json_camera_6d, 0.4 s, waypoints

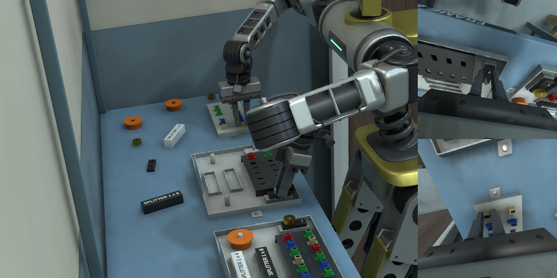R 95 -51 1974, 10 88 46, -98 16 -10, 18. L 169 117 1629, -24 88 40, 16 44 -88, 19. Base. Camera 897, -10 -88 -46
{"right": {"position": [0.095, -0.051, 1.974], "rotation": [0.159, 0.441, -0.883, -0.982, 0.159, -0.097], "gripper": 0.018}, "left": {"position": [0.169, 0.117, 1.629], "rotation": [0.957, 0.150, 0.250, 0.161, 0.443, -0.882], "gripper": 0.019}, "base": [0.000, 0.000, 0.000]}

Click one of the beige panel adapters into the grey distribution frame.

{"right": {"position": [0.095, -0.050, 1.974], "rotation": [0.159, 0.440, -0.884, -0.982, 0.159, -0.097], "gripper": 0.008}, "left": {"position": [0.169, 0.117, 1.630], "rotation": [0.956, 0.153, 0.250, 0.160, 0.440, -0.884], "gripper": 0.034}, "base": [0.000, 0.000, 0.000]}
